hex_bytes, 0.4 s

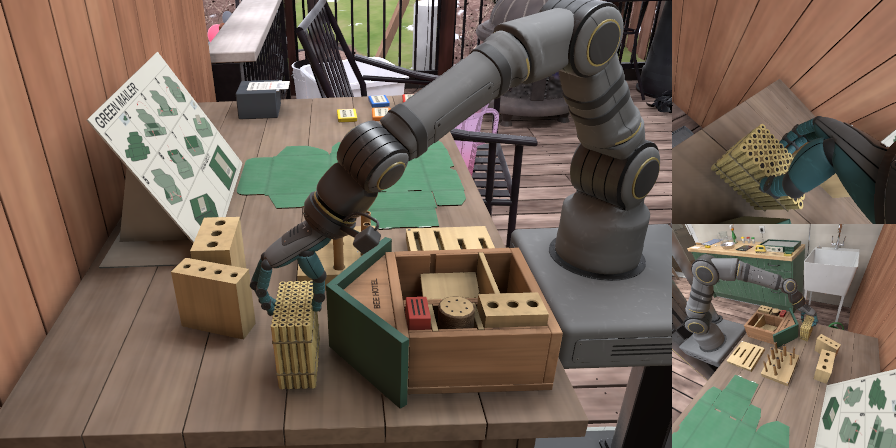R -70 459 617, 2 100 -2, -100 2 2, 42, tips 13 11 105, 18 65 105, 3 66 105. Base. Camera 1400, -2 49 87, 100 3 0

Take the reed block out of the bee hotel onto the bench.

8007FA84F7C079C7F3A957F675F83A7F786E82380284281A800800800
